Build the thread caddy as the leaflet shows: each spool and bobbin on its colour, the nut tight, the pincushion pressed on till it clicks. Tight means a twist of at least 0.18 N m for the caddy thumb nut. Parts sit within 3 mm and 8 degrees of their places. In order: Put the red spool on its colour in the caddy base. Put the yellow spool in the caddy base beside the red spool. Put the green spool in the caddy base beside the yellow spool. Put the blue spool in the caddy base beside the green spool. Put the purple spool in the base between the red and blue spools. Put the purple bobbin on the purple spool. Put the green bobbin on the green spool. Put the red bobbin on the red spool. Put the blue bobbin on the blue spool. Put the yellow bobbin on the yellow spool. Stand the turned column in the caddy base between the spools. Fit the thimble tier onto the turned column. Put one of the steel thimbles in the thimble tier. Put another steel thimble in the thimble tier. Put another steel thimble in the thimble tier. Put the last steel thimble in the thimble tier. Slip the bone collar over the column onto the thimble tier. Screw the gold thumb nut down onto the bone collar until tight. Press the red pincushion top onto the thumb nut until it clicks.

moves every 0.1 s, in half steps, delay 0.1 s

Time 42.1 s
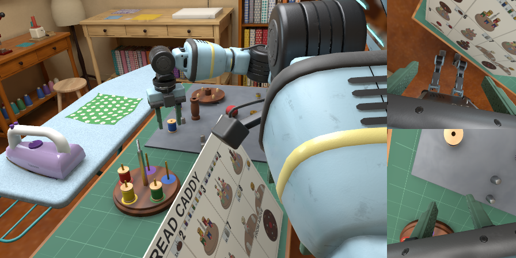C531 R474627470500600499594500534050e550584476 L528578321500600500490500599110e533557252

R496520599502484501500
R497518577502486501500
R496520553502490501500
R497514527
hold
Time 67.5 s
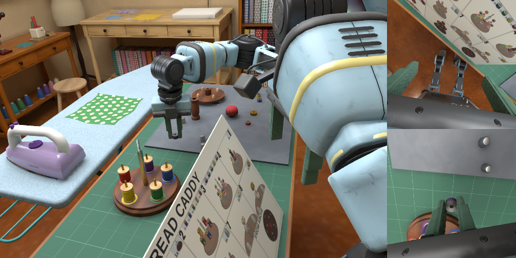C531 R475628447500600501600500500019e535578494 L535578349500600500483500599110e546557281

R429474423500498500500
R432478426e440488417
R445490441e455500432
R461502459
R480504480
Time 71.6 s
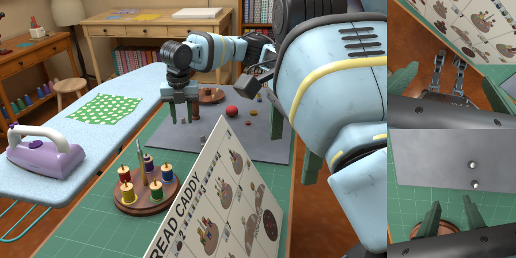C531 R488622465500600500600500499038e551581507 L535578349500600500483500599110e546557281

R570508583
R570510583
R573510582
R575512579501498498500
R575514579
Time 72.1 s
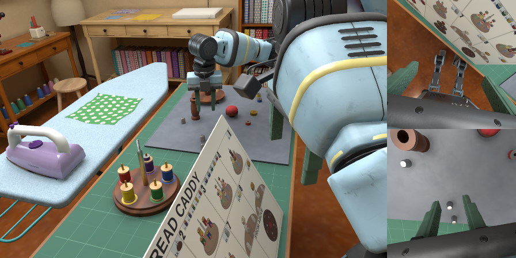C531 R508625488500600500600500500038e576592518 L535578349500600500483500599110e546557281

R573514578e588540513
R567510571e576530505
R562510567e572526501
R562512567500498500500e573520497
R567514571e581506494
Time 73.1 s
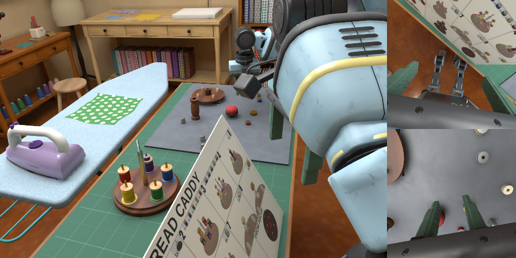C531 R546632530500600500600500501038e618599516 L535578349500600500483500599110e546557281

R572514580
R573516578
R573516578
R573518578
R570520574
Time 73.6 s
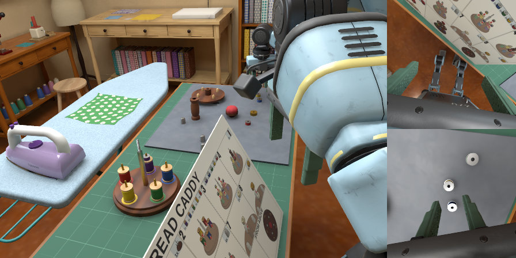C531 R566636552500600500600500501038e629601512 L535578349500600500483500599110e546557281

R558520563
R542518545
R522512525
hold
hold
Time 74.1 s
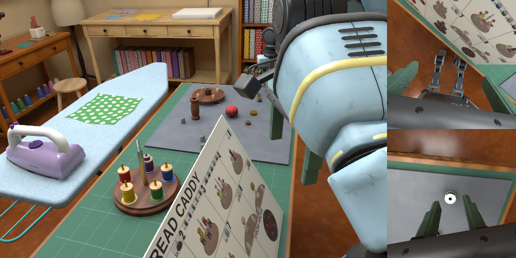C531 R575639562500600500600500501038e630601511 L535578349500600500483500599110e546557281

hold
R496512498
R495524498498500499500
R496528498
R498524499
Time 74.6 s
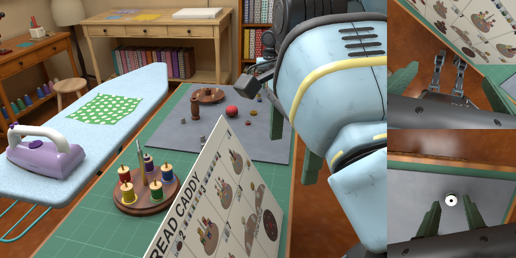C531 R574643562500600500600500501038e630603511 L535578349500600500483500599110e546557281

R500518500
R500514500
hold
hold
hold
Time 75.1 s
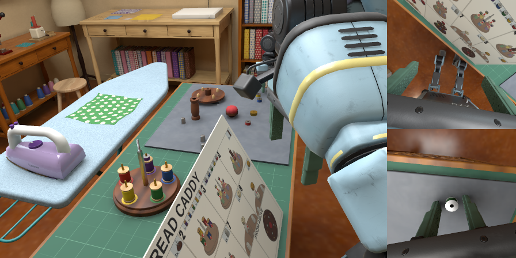C531 R575647562500600500600500501038e630604510 L535578349500600500483500599110e546557281

R500500500500500500478
hold
hold
hold
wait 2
R498486499
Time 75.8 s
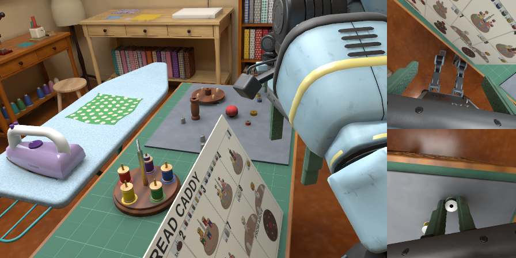C531 R575647562500600500600500501019e630604510 L535578349500600500483500599110e546557281

R494470493
R477462472e502484501
R463462451
R454468440500500500500
R450474439
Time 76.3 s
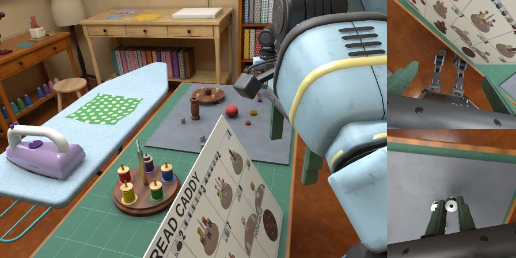C531 R568638552500600501600500501019e630601511 L535578349500600500483500599110e546557281

R455478443
R460480447
R454476440
R447470433
R450472439
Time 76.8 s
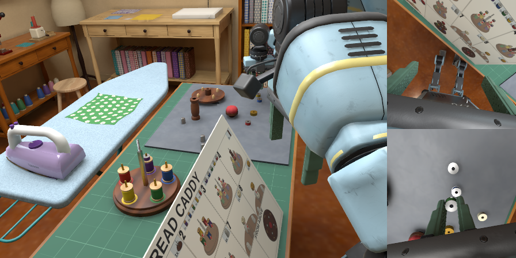C531 R555631536500600500600500501019e624601513 L535578349500600500483500599110e546557281

R464478453
R480490476
R492498492
R500500500
hold
B500500501
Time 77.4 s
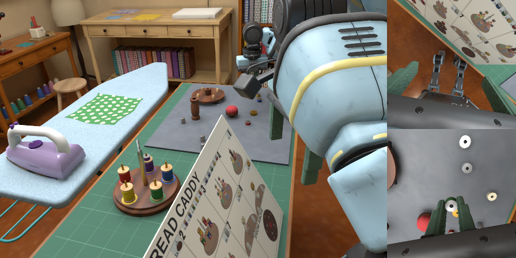C531 R550628529500600500600500501019e620600515 L535578349500600500483500599110e546557281

B501502511
B501506528
B502509544
B502510551
B502509547
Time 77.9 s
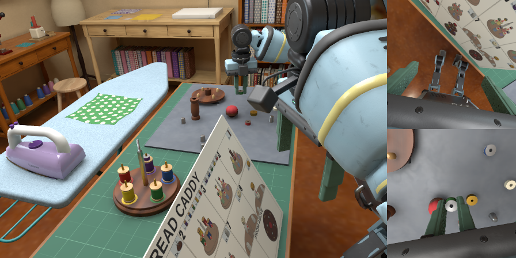C531 R532628516500600500599500513019e604600510 L539578335500600500471500596110e557557269

B501506533
hold
hold
hold
hold
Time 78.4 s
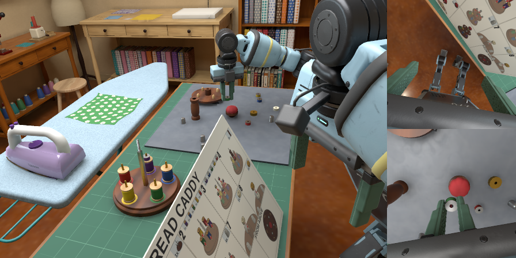C531 R525628510500600500598500518019e597600508 L542578329500600500466500594110e563557264

hold
hold
hold
R499500497
R490498478
R475494456
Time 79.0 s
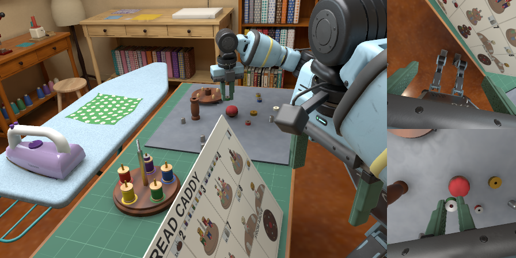C531 R524628508500600500598500518019e596600508 L542578329500600500466500594110e563557264

R462492433500500500500
R456490415
R453488409500502500500
R452486407
R452488407
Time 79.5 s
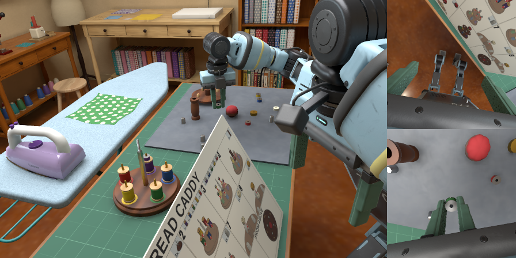C531 R512625486500600500599500517019e580597509 L542578329500600500466500594110e563557264

R452490407
R451490408499502502500
R449488408
R452490407
R452490407498502499500
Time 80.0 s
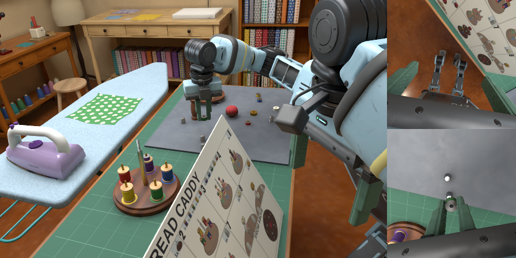C531 R499622460500600501599500516019e557592504 L542578329500600500466500594110e563557264

R451490408
R451488408
R452486407
R452484407
R453486409499502502500
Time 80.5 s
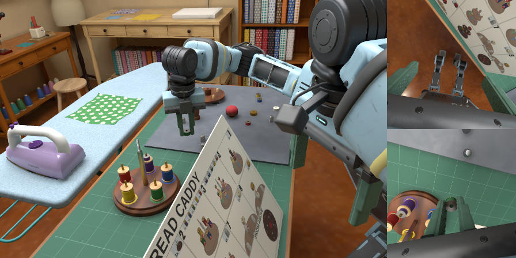C531 R486619434501600500599499515019e533584491 L542578329500600500466500594110e563557264

R453486409
R452486407
R452492407
R453504409500502500500
R455514414
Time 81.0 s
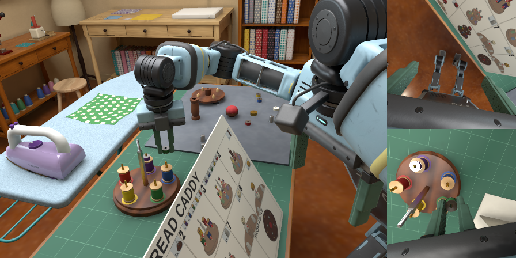C531 R473617409501600500599499514019e516577471 L542578329500600500466500594110e563557264

R465526435
R478532460
R490522483
hold
R500500500
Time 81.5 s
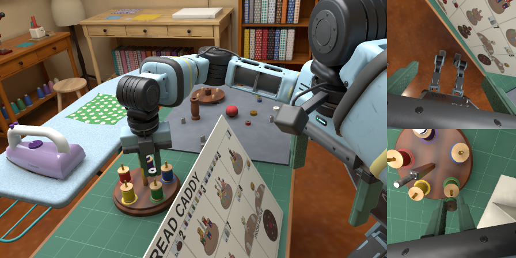C531 R468622399500600500599500513019e510577462 L542578329500600500466500594110e563557264

hold
R499502502
R500514504
R500526509
R501526507
R501522503
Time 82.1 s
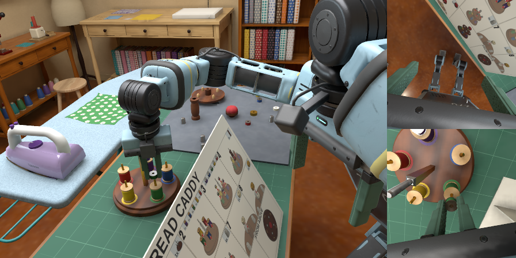C531 R468626400500600500599500513019e511579463 L542578329500600500466500594110e563557264

R500520500
R500522500
R500522500
R500518500
R500510500
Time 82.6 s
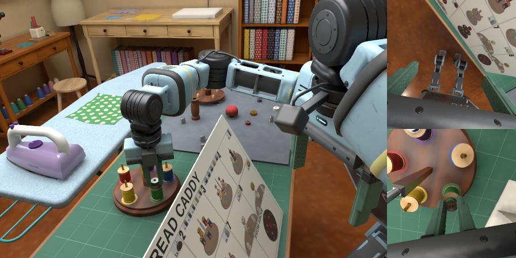C531 R468632400500600500599500513019e511580464 L542578329500600500466500594110e563557264

hold
hold
R500502500499500502515
hold
hold
hold
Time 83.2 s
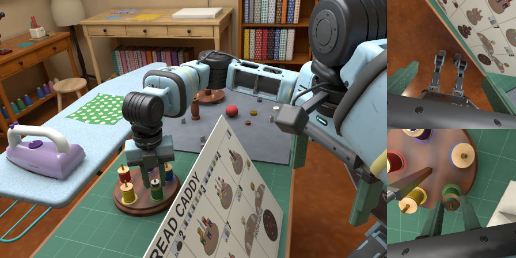C531 R468632400499600500599501513034e511581464 L542578329500600500466500594110e563557264

hold
hold
R500480500501500498500e499498497
R504462506e502492501
R517458521e511488516
R532462541500500500504e526488540
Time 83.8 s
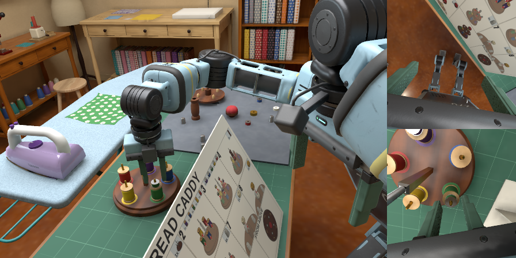C531 R470626402500600500599500513034e512579466 L541578329500600500466500594110e563557264

R551474564e542502564
R565488581
R569502587
R569508587
R569514587
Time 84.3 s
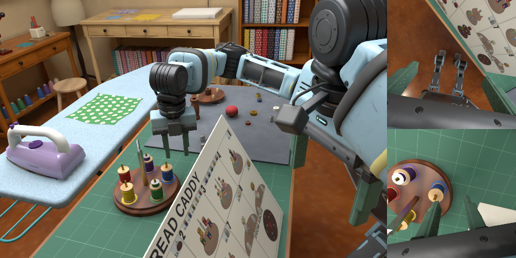C531 R486623423500600500599500513038e528582486 L542578329500600500466500594110e563557264

R571518588
R571518586
R570516585
R563514580
R561514575
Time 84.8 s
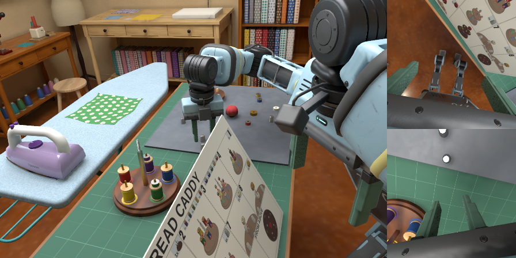C531 R504627446500600499599500514038e553591503 L542578329500600500466500594110e563557264

R562514578e600534531
R567514582
R570514585
R568514584e619522507
R568516584e620506496
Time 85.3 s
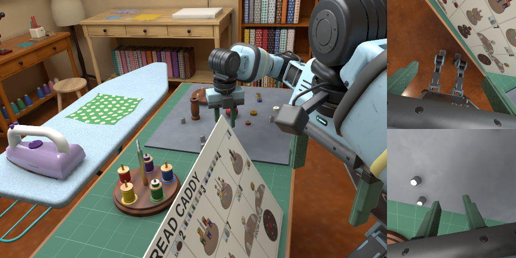C531 R522631468500600499599500514038e584601509 L541578329500600500466500594110e563558264

R570516585e619498487
R570518585e619500478
R567522582503502499500
R554522565
R538522547
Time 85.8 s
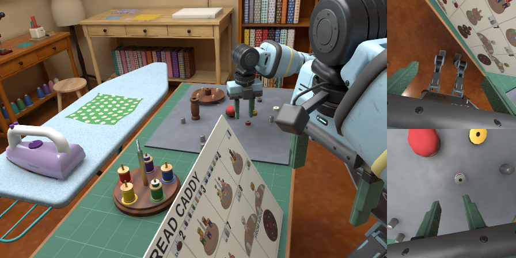C531 R540636490500600500599500513038e613603503 L542578329500600500466500594110e563557264

R519512526
hold
R500500500
hold
R500504500
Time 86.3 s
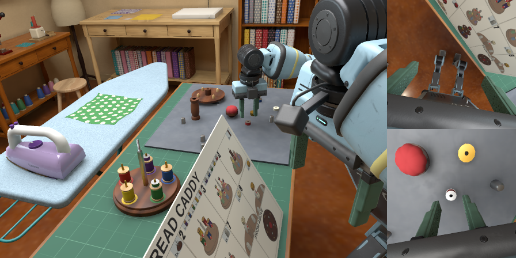C531 R542638494500600500599500513038e616603502 L541578329500600500466500594110e564557264

R499514502
R498526504498500499500
R498532504
R499530502
R500522500
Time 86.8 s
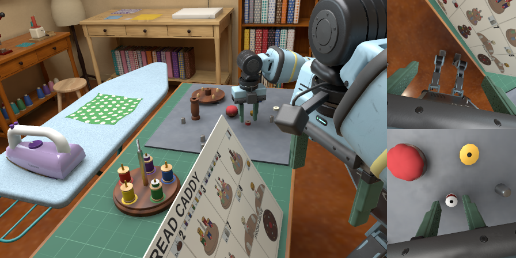C531 R542645494501600500599499513038e617605501 L542578329500600500466500594110e563557264

R500516500
hold
hold
R500500500500500500478
hold
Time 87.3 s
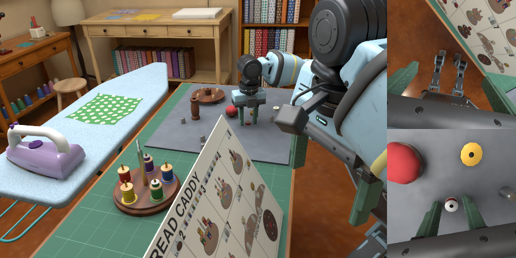C531 R542647494501600500599499513037e617605501 L542578329500600500466500594110e563557264

hold
hold
hold
hold
R495486498502498501500
R485472489501496503500
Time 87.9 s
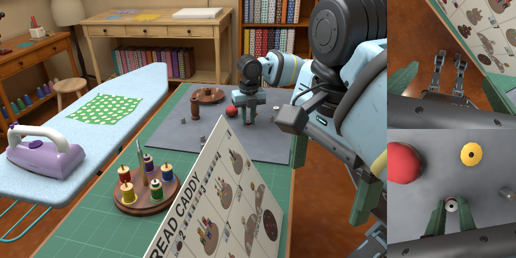C531 R542646494500600500599500513020e617605501 L542578329500600500466500594110e563557264

R463466470499490502500
R438466453500484500500
R421468441501480498500
R414470436500480500500
R413474433499478502500
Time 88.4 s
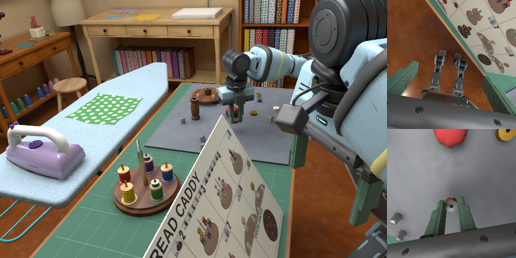C531 R525637481500600500596500528020e594601508 L541578329500600500466500594110e563557264

R413476433500478500500
R412476433500478500500
R412476433499478502500
R412478433499478502500
R413478433500478500500
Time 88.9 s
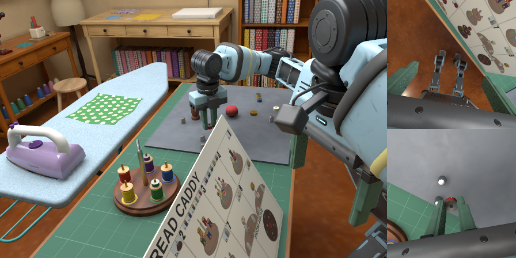C531 R501630462500600500588500547020e562594506 L542578329500600500466500594110e563557264

R413476433500478500500
R412476433499478502500e399472457
R413476433499478502500e404476449
R413476433499478502500e408472440
R413474433499476502500
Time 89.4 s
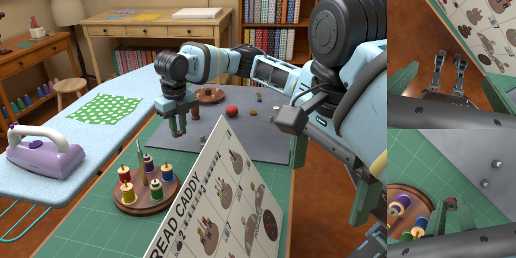C531 R477624444500600500576500565020e535585492 L542578329500600500466500594110e563557264

R413474435499476502500
R413476435502478501500
R413480433502476501500
R413492433499476502500
R416504437499478502500
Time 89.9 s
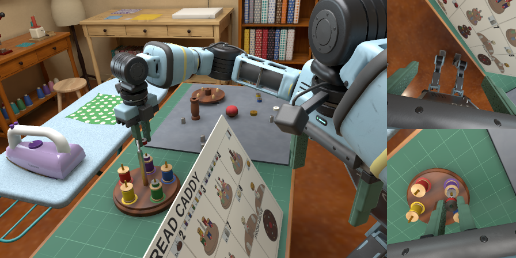C531 R454618425500600500560500580020e515578470 L542578329500600500466500594110e563557264

R435520454499482502500
R460532472501488503500
R481524489
hold
hold
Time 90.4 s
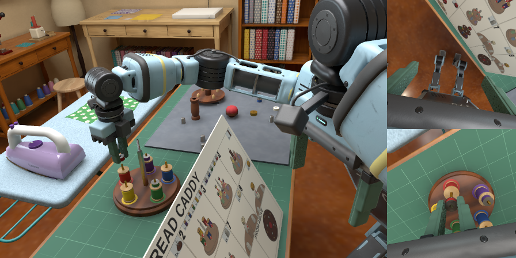C531 R444623418499600500552500585020e509578459 L542578329500600500466500594110e563557264

hold
R499512502499500497500
R497522501
R498524499
R500518500
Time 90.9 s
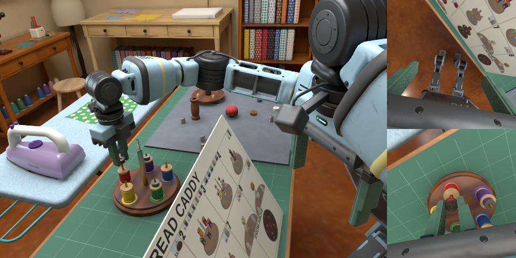C531 R444627418500600500552500585020e508579459 L541578329500600500466500594110e563557264

R500518500
R500520500
R500522500
R500518500
R500510500
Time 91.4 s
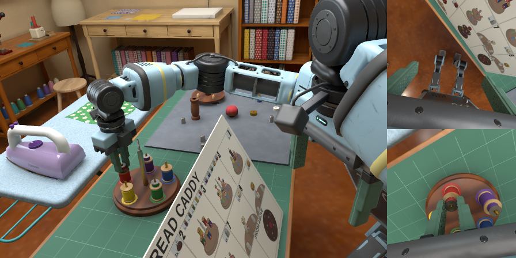C531 R444632418500600500552500585020e508581459 L541578329500600500466500594110e563557264

hold
hold
R499500502500500500514
hold
hold
hold
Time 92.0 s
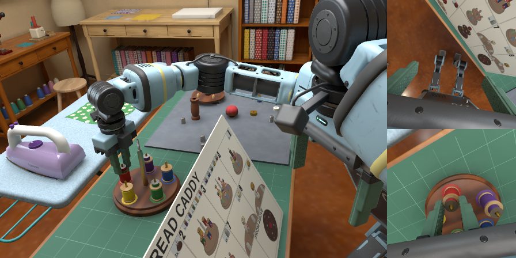C531 R444632418500600500552500585034e508581459 L542578329500600500466500594110e563557264

hold
hold
R502482501
R505464504
R519454517502504501500
R537458536502508501504
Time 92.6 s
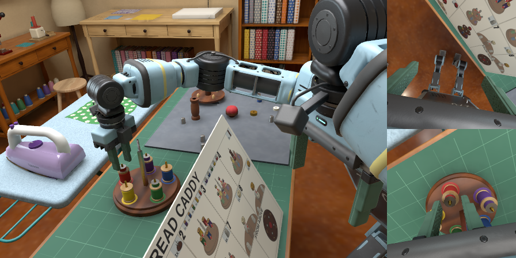C531 R445626419500600501553500585034e510579461 L541578329500600500466500594110e563557264

R556468557500512500500
R569482572498516499500
R577494578498516499500
R579504579500516500500e567522582
R579508579501516498500e570528574
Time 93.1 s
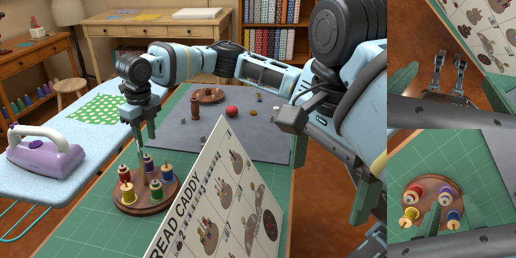C531 R464621438499600500564500577038e525580483 L542578329500600500466500594110e563557264

R577510578501516498500e574534570
R577510578500516500500
R579512579500516500500
R580508577501516498500
R577508578501514498500
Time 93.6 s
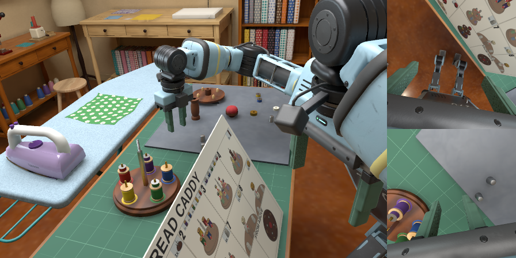C531 R485624460499600500575500566038e547589500 L542578329500600500466500594110e563557264

R577508578501514498500
R577510578499514497500
R577512578499514497500
R576514580500516500500e592530514
R577514578500516500500e598512510
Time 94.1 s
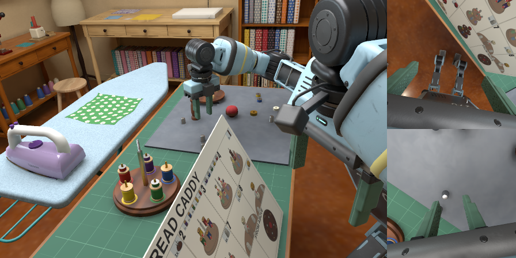C531 R505627481499600500583501555038e573599508 L541578329500600500466500594110e563557264

R577514578501514498500e599504504
R575512577501514498500e597496499
R575514579500514500500e597492493
R577516578500514500500e593500486
R575514577500512500500
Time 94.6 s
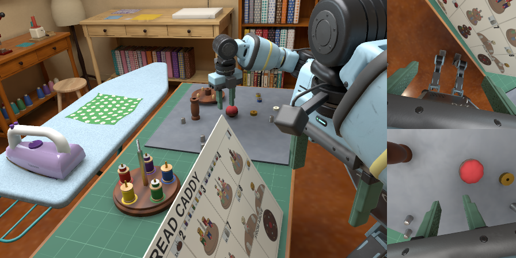C531 R526631503500600500590500543038e600599507 L542578329500600500466500594110e563557264

R575514577501512498500
R576516580501514498500
R575516577502514501500
R575516577502514501500
R575518577500514500500
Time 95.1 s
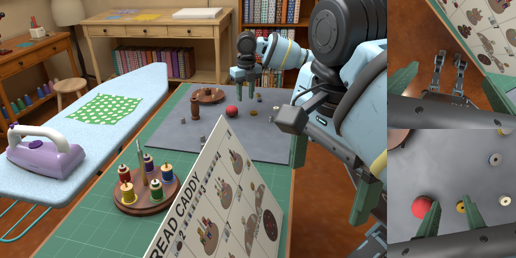C531 R547635525499600500595500532038e617603502 L542578329500600500466500594110e563557264

R573522573500512500500
R560522562501510498500
R544520544501508498500
R523512523
R506504507
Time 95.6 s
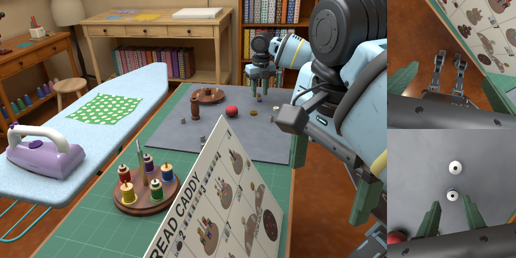C531 R561640539500600500597500524038e623604498 L542578329500600500466500594110e563557264

hold
hold
R497516501
R497532503
R497532503
R500524500
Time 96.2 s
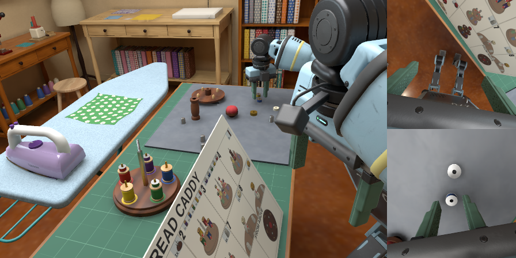C531 R560644539500600500597500524038e623605498 L542578329500600500466500594110e563557264

R500512500
R500504500
hold
R500500500500500500478
hold
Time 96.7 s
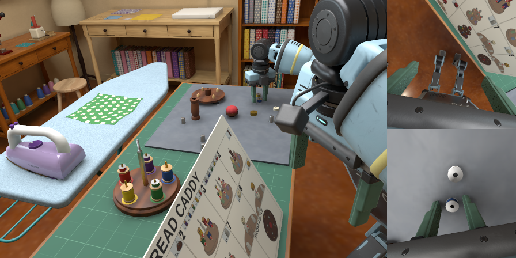C531 R560647539500600500597500524032e623606498 L542578329500600500466500594110e563557264

hold
hold
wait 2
R496486494
R489472484502498501500
R472468459502492501500
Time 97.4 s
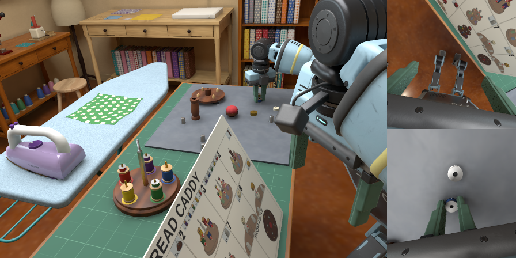C531 R560645538500600500597500524020e623605498 L542578329500600500466500594110e563557264

R454470436500488500500
R443472420498484499500
R438472414498484499500
R437474411500484500500
R437476411499482502500
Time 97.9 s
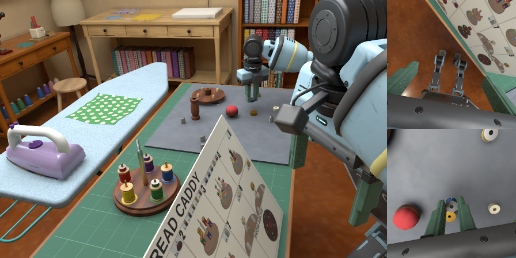C531 R546636519500600501593500536020e617604501 L542578329500600500466500594110e563557264

R437478411497482501500
R435480410498484499500
R435480410500484500500e430478524
R435480410500482500500
R437480411498482499500
